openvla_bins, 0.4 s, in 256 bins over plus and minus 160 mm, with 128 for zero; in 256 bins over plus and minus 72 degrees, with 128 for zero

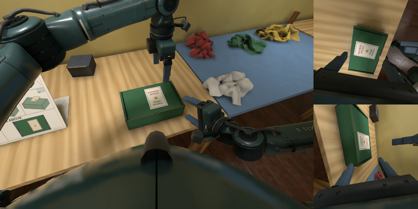R 110 14 483, -48 -37 80, -22 -83 -51, 70. L 15 -128 497, -1 62 78, 30 75 -59, 100. Base. Head 0 52. Camera 527, 0 -62 -79

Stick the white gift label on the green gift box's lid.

done
